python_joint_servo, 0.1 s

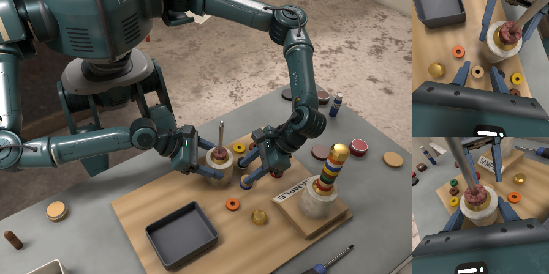R joints 59 15 -84 97 -141 36 -155, 448 167 70, 34 78 -53, 92 -40 1, 71. L joints 80 48 -92 74 -59 77 -91, 503 225 69, -19 -53 -83, -94 33 0, 46. Torso joints 362. Base. Camera 932 -81 784, -60 27 -75, 40 92 0
right.servo_j([1.033, 0.254, -1.469, 1.702, -2.462, 0.634, -2.708])
right.gripper.move(0.071)
left.servo_j([1.398, 0.841, -1.608, 1.287, -1.023, 1.347, -1.585])
left.gripper.move(0.046)
torso.move(0.362)
base.move(0.000, 0.000, 0.000)

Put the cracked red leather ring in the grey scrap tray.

right.servo_j([1.034, 0.253, -1.469, 1.701, -2.462, 0.634, -2.709])
right.gripper.move(0.062)
left.servo_j([1.470, 0.849, -1.581, 1.331, -1.012, 1.464, -1.593])
